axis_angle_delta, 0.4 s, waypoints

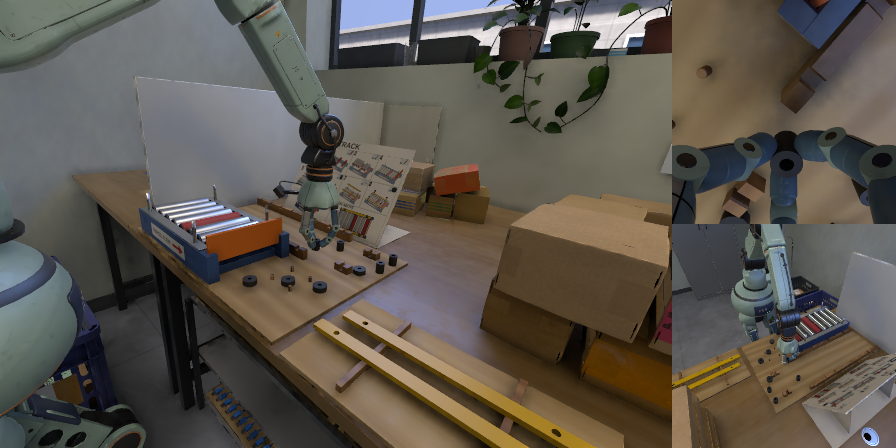R 501 -98 813, -1 0 -100, 99 16 -1, 14, tips 0 -14 146, 14 8 146, -13 7 146. Base. Camera 15 -581 1108, 71 62 -34, 67 -74 6

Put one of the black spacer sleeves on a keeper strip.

position: -1.1 2.1 8.2; rotation: -0.03 -0.18 0.98 0.8; gripper: 0.0; thumb: 0.0 0.6 -0.3; index: -1.0 -0.6 -0.5; middle: 1.0 -0.5 -0.5
